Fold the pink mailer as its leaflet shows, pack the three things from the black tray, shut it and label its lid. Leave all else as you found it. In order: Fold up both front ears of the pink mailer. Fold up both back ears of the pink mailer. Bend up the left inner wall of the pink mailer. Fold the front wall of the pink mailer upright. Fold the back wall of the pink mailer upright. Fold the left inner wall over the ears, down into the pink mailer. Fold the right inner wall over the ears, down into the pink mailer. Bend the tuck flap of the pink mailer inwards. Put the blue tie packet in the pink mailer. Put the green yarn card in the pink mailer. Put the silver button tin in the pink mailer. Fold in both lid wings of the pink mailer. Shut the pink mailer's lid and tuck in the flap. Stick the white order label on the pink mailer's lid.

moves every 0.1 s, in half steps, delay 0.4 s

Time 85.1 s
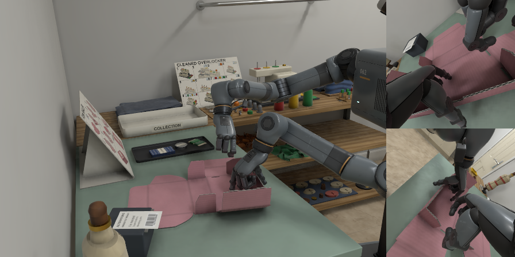C519 R519623527486599506508507401016t517524607i526568609m506544571r487540564e585589605 L536639494516598509592482534065t518508624i529397624m506456575r487460566e623614448

R458532500
R478542501 Lt500499500
R490530503 Lt500498501
hold
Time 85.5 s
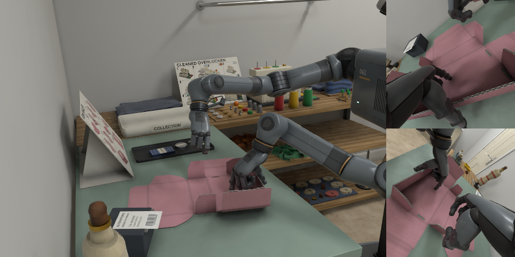C519 R498620524484599505507506400015t518525607i526568609m506544574r487540567e578577586 L536639494515598509593483534067t518511623i529398625m506456575r487460566e623614447

Lt500497501
hold
hold
hold
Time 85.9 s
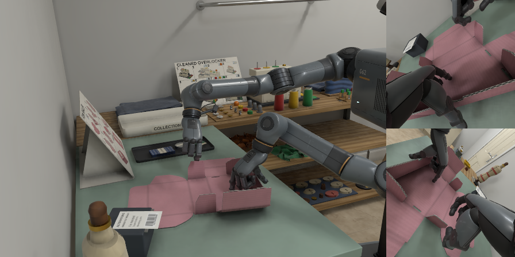C519 R493626524483598504507506400015t518525607i526568609m506544574r487540567e578573577 L536639494516598509592482534070t517514621i529398625m506456575r487460566e623614448

Lt500499500
hold
R494514497501500510500t500505500i500496500
R492532497499500524500 Lt499500500
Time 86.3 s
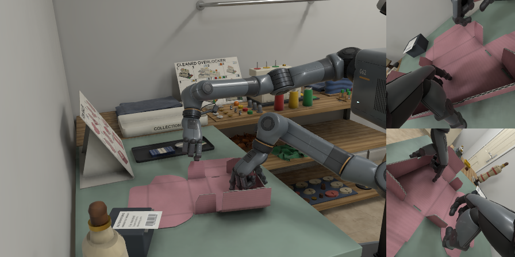C519 R493626525482598505507506400015t518525607i526568609m506544574r487540567e578574577 L536639494515598508593483534068t517512622i529398625m506456575r487460566e623614448

R494544501496500532500i500496500
R492544501495500534500i500496500
R494534497497500524500i500496500 Lt501499500
R495520495t500501500i500496500 Lt501499500
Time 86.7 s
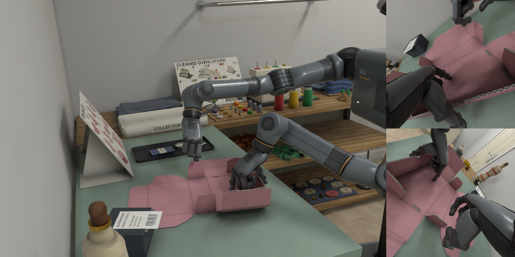C519 R492627524479598505507506400014t518525607i526567609m506544574r487540567e578576579 L536639494515598508593483534068t517512622i529398625m506456575r487460566e623614447

R494510497500500502500t500502500i500496500 Lt501499500
R496506499t500503500i500496500 Lt501498500
R498506500t500503500i500496500
Rt500504500i500495500 Lt501497501
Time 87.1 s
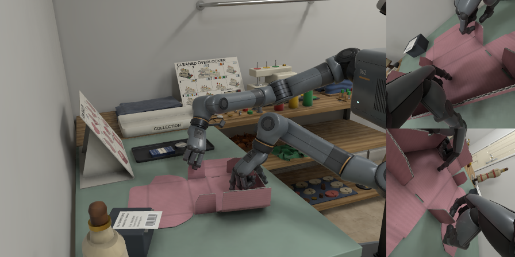C519 R491635525458591503505505400007t518530607i525562609m506544574r487540567e582588591 L536639494515599508593483534069t516513621i529398625m506456575r487460566e623614447

R496504499i500495500 Lt501497501
Rt500504500i500495500
R502498498t499500500i500500499
R512488498t501506497i500495496m500500499r500500498
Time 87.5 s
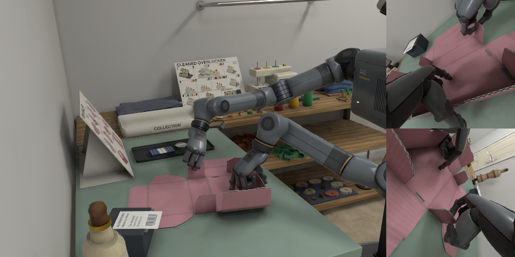C519 R490636525457590503505505400002t518532607i525557609m506544574r487540567e582589592 L536639494515598508593483534067t517511621i529398625m506456575r487460566e623614447

R522482499t501511493i499490492m500500497r500500497e504502533
R531482498t502514492i499487492
R536486499m500500497r500500497
R538490499t502513494i499485491m500500497r500500497
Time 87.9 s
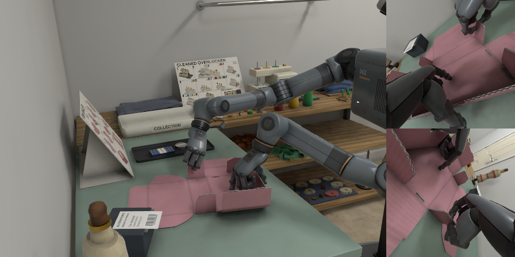C519 R491635524457590503505505400000t517534608i525554609m506544574r487540567e583589592 L536639494515598508593483534065t518509622i529398625m506456575r487460566e623614447

R540498499i499485490m500500497r500500497
R543504498t502514493i499484489m500500497r500500497
R545514498500498502500m500500497
R544526500499498508500i499484488m500500497r500501497
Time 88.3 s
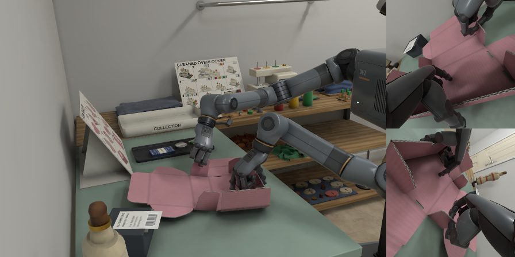C519 R497632524457590503504505400000t518537606i524553609m506544571r487540563e584591599 L536639494515599509593483533063t517508622i528401625m506456575r487460566e623615447

R542538502500498512500
R540546503500498514500m500500497 Lt503500500
R528544502501498508500m500501498r500501499 Li499506501
Lt503500500
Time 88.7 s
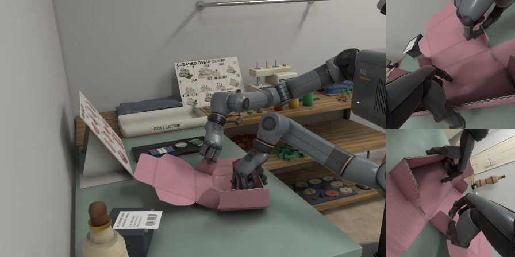C519 R506630525455589503504505400000t517537607i524553610m506544567r487540560e588595606 L536639493515598509593483533062t516508622i528404626m506456575r487460566e623615447

R498528500502498498500i499486491r500501499
hold
hold
R494526499 Lt502500500
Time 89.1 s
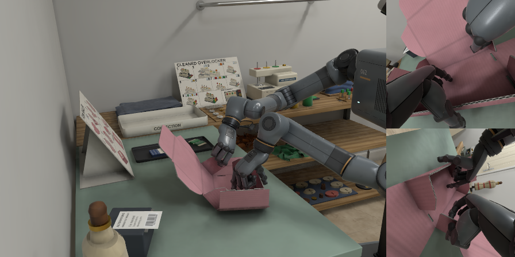C519 R514633525445584501503503400000t516536607i524552609m506544564r487542557e595601614 L537639494515598509593483533062t517508622i528403626m506456575r487460566e623615447

hold
L500528498
hold
hold
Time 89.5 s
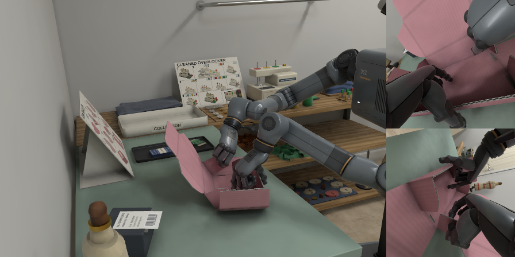C519 R514634525445583501503503400000t516536607i524552609m506545564r486543556e595601614 L537639494515598509593483533062t518509622i528403626m506456575r487460566e623615447

R502528502502508500500t504519490i499484488
R510530503501518506500i499483487 Li499506501
R514532502503514508500
R516532502503504510500t504519490
R516532504502498512500
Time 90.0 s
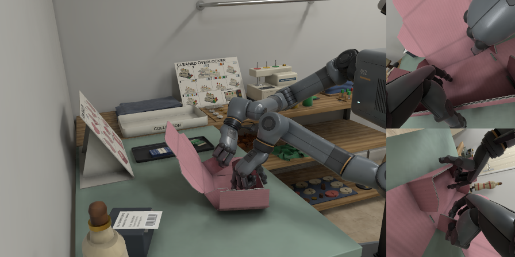C519 R514634525445583501503503400000t516536607i524552609m506545564r486543556e595601614 L537639494515598509593482533062t518509622i528404626m506456575r487460566e623615447

R514532504502498514500
R512530504502498516500 Li499505501
R508528499502498514500 Lt501499500
R504522499503498508500
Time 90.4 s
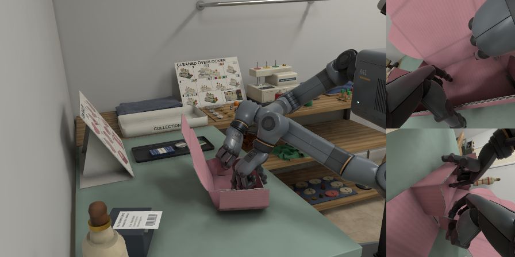C519 R517636526439579507493503400000t516537607i524552609m506545564r486543556e600607615 L536639494515598509593482533062t518509622i528404626m506456575r487460566e623615447

hold
hold
Li500504501
hold
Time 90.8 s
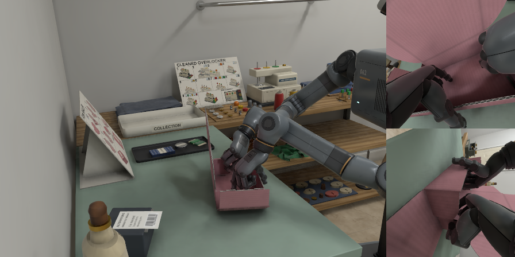C519 R520639527429570506493501400000t516537607i524552610m506545564r486543556e607612618 L536639494515598509593483533062t518509622i528404626m506456575r487460566e623615447

hold
Li500503500
Li500502500
hold
Li500502500
Rt504517491i499482485
hold
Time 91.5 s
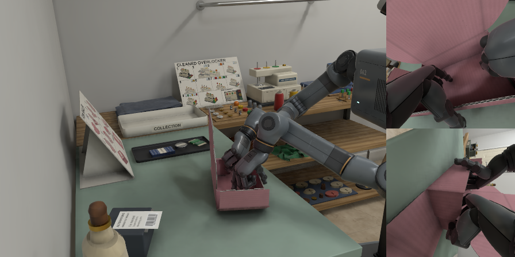C519 R520639527428569506493501400000t516537607i524552610m506545564r486543556e607612618 L536639494515598509593483533062t518508622i528404626m506456575r487460566e623615447

hold
Li500503501
Li500504501
hold
hold
hold
Lt500500501
Li499505501
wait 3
Lt502498500
Lt502498500
Lt502498500
R498514498503500504500 Lt502498501
R498514498504500517500
R498512498503500523500
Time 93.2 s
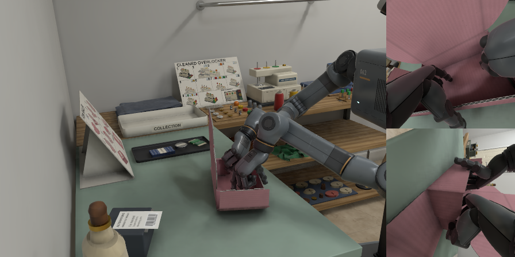C519 R520639527428569506493501400000t516537607i524552610m506545564r486543556e607612618 L536639494515598509593483534063t517509622i528404626m506456575r487460566e623615447

R498510498503500525500
R496512497502500518500 Lt502498500
R496516497 Lt502499500
R496520499 Lt501499500i499506501
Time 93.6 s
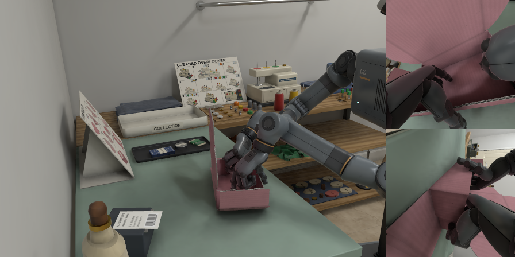C519 R520639527422562506493501400000t516537607i524552609m506545564r486543556e610614618 L536639494515598509593483533063t517510622i528404626m506456575r487460566e623615447

R496522499
hold
hold
hold
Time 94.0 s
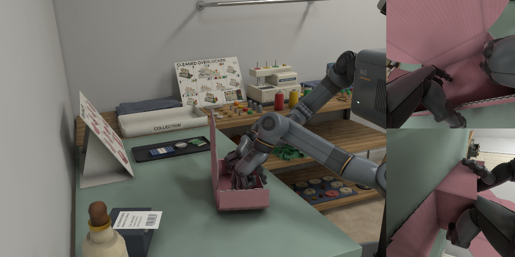C519 R520639527416554506493499400000t516537607i524551609m506545564r486543556e615619616 L536639494515598509593483533062t518508622i528404626m506456575r487460566e623615447

hold
hold
hold
hold
hold
Li499507501
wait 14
R496522499506498503500 L500524498
R496522499505498507500 L500522498
L502516498
L504508499
L508498501t501499501
R496522501503500504500 L510484503501502492500e492490497
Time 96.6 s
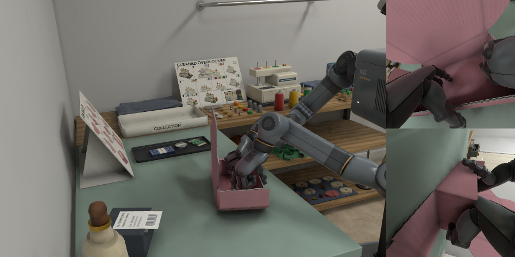C519 R520639527415553506493500400000t516537607i524551609m506545564r486543556e615619616 L536639494516598509593482534062t518508622i528403626m506456575r487460566e623615447

L507458507501514496500t500502500i500501500
L503434504498530500500t499504499i501489498
L504424499499544508500t499505499i502486497
L506426489502552516500i501489498
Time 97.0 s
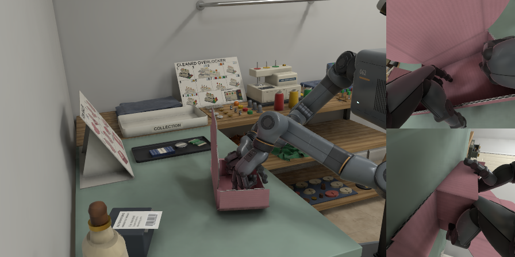C519 R520639527415553506493500400000t516537607i524551609m506545564r486543556e615619617 L538639494518598509592480534060t518508622i528407626m506456575r487460566e623615448

L511440477507552525500i500494499
L514456468510552532500
L517466464511552536500
L517468464511550536500
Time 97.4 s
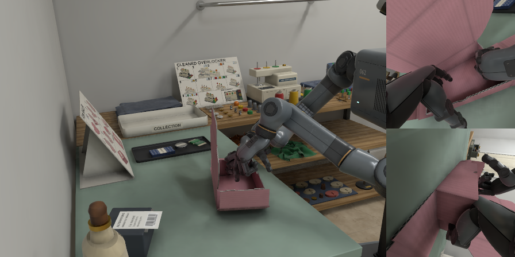C519 R520639527415553506493499400000t516537607i524551609m506545564r486543556e616619616 L539628495519598505596480519064t518511622i528403626m506456575r487460566e621610444

L515470466510548534500
L512470467510546532500
L510476471508540527500
L505482476507532521500
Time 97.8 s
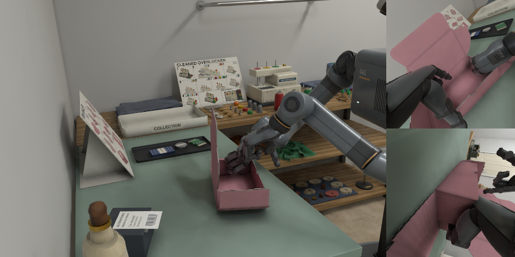C519 R520639527415552506493499400000t516537607i524551609m506545564r486543556e616619616 L542615488497600507597505475071t517513622i529396624m506456575r487460566e632610432

L502492486505518511500
hold
hold
Rt506518490
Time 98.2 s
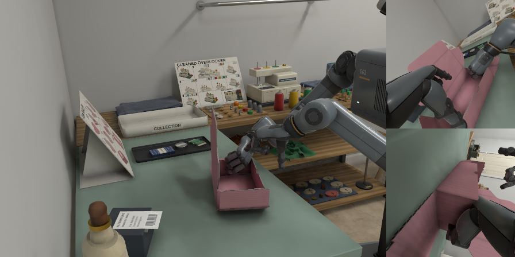C519 R520639527415552506493499400000t516537607i524551609m506545564r486543556e616619616 L545607482477596518579530446071t517513622i529396624m506456575r487460566e646610425

hold
L496502499
Lm500500501
Lm500499511
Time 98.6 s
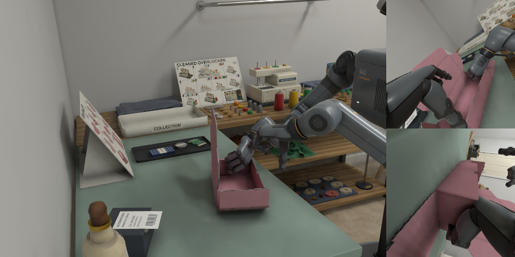C519 R520639527415552506493499400000t516537607i524551609m506545564r486543556e616619616 L546606480473594522573535441071t517513622i529396624m506456575r487460566e648610424

Li500498499m500489531
Lm500460545
Li500497499m500441536
Lm500456517
Lm500476501
Lm500489499
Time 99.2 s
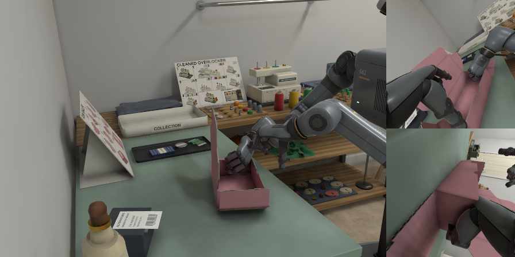C519 R520639527415552506493499400000t516537607i524551609m506545564r486543556e616619616 L546606480473594522573534441071t517513622i529397624m506455589r487460566e648610424

hold
L495502489500502500500t499495501i499505501m500508500
L491500475502504502500t499489502i499511501m500512500
L489498460503506504500t500489502i499511501m500512500
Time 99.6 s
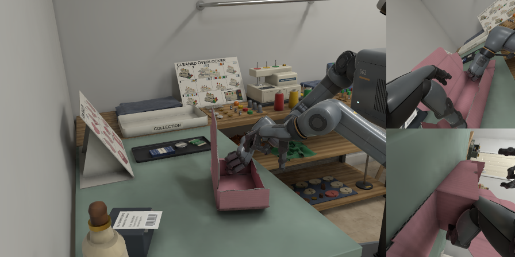C519 R520639527415552506493499400000t516537607i524551609m506545564r486543556e616619616 L546606480473594522573534441096t517513622i529394624m506400625r487460566e648610424

L487496448503506504500t500487501i499512500m500511500
L486494438505508505500t500489500i499512500m500512500
L483494429505510505500t500491500i499511500m500512500
L482494423505510507500t500490500i500505500m500505500
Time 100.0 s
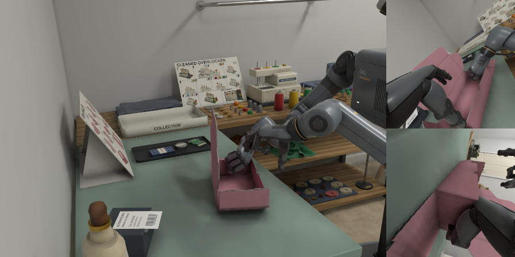C519 R520639527415552506493499400000t516537607i524551609m506545564r486543556e616619616 L545606478473594523572535440090t517508623i528400625m506402625r487460566e649610423

L482492421505510507500t500497500i500505500m500503500
L480498423507512507500t500498500
L478508424507512507500t500498500
L477526432507512509500m500501500
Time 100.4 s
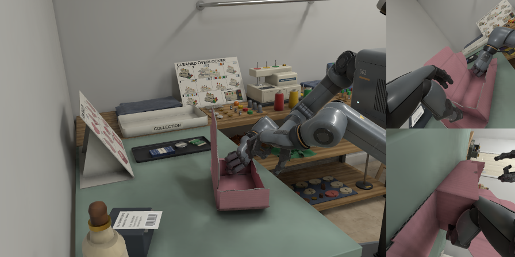C519 R520639527415552506493499400000t516537607i524551609m506545564r486543556e616619616 L543604465471591528566540437061t517494624i527415625m506417625r487460566e650608421

L475546444507514509500t500499500i500501500m500501500
L476562456507514509500t500494499i500504499m500504499r500500499
L476568469507512507500t500499500i500501500m500501500r500500501
L478566481505510507500i500499500m500499500
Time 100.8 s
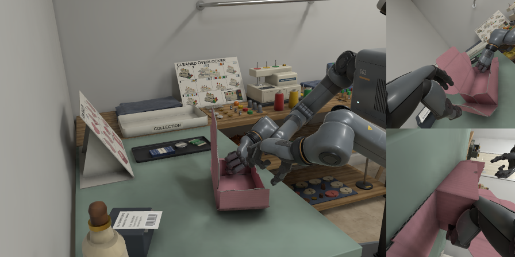C519 R520639527415552506493499400000t516537607i524551609m506545564r486543556e616619616 L539603449468588535558547434053t517489624i527420625m506419625r487460566e648606421

L483562494503506504500r500500501
L486554502
L489546509500502500500i500499500
L492538513
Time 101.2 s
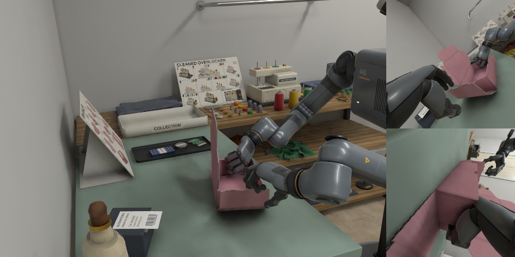C519 R520639527415552506493500400000t516537607i524551609m506545564r486543556e616619616 L534615439466583544547555431046t517485624i526423624m506422624r487460566e642607424

L494530511
L495520505
L496510501
hold
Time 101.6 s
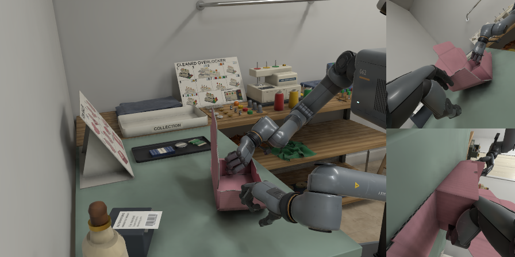C519 R520639527415552506493500400000t516537607i524551609m506545564r486543556e616619616 L532626440465581547543558431050t517487624i527421625m506420624r487460567e638609427

hold
hold
hold
L494506497
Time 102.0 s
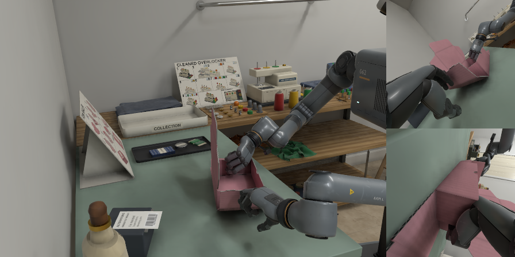C519 R520639527415552506493500400000t516537607i524551609m506545564r486543556e616619616 L531630441466582547543558431050t517487624i527420625m506420624r487460567e638610429

hold
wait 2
R496520501503500506500 L498498516504502501500
R494518501503500508500 L495492534506506503500
L493482550508510503500
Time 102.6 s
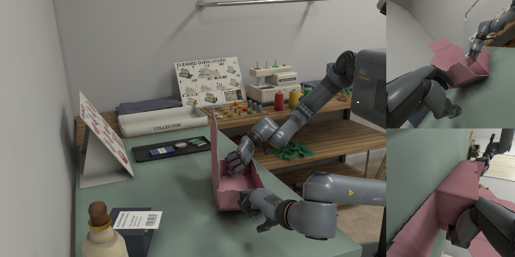C519 R520639527415552506493500400000t516537607i524551609m506545564r486543556e616619616 L531631441466582546543558431050t517487624i527420625m506420624r487460567e638610429

L490472559508512503500
L489472567504516501500
L489480569502518500500
L486492571500520500500
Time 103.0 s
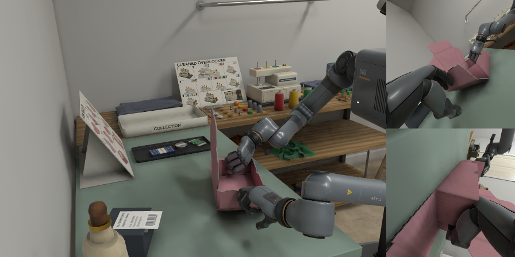C519 R520639527414551506493499400000t516536608i524551609m506545564r486543556e616620616 L531629445466580549541560431050t517487624i527420625m506420624r487460567e637611430

L488502573500520500500
L491512565498512498500
Rt506519489i499483487 L495522556494506497500
L494518542480508497500
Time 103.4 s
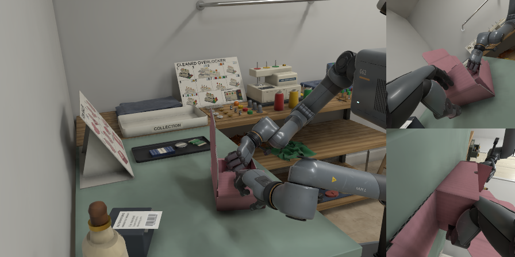C519 R520639527414551506493499400000t516536608i524551609m506545564r486543556e616620616 L529623459470578555533562429050t517487624i527421625m506420624r487460567e633611433

L494514529466514495500i500499500
L495514520460516495500
L496514516462514495500
L497510508474508497500
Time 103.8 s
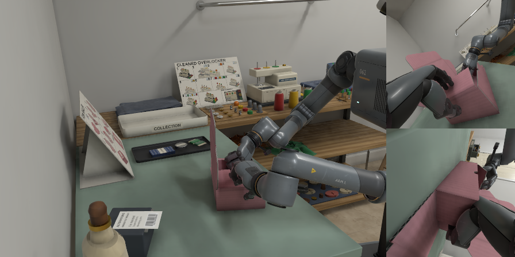C519 R520639527414551506493499400000t516536608i524551609m506545564r486543556e616620616 L528625473477579556526561425050t517487624i527421624m506420624r487460567e629612437

hold
Lt500499499
hold
L498506500498502500500i500503500
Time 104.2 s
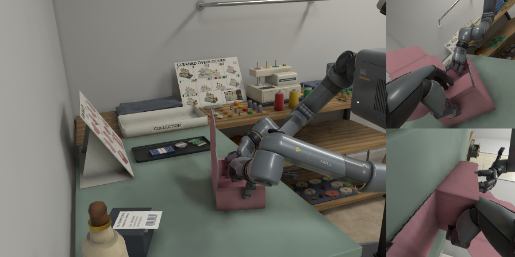C519 R520639527414551506493499400000t516537608i524551609m506545564r486543556e616620616 L528628477484592535518538409051t517487624i527420624m506420624r487460567e623607437

L496512501484504498500i499508500
L496520503470506496500i499508500
L496520501466506495500t500493500i500502500m500503500r500500499
L496520499466506495500r500500498
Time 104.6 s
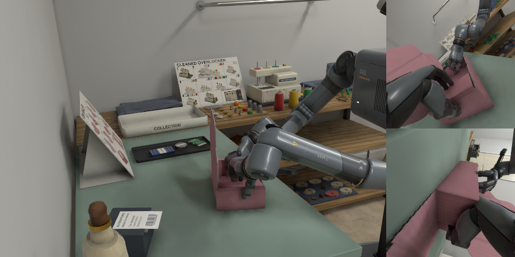C519 R520639527414551506493499400000t516537608i524551609m506545564r486543556e616620616 L528628477485594531517534408051t517487623i527420624m506419624r487460567e623606436

L496520499468504496500t500492500i500499500m500504500r500500497
L498520500472504496500i500502500m500504500
L498516498476504497500t500496500i500504500
L499514496480506497500t500496500i500505500m500504500r500500499
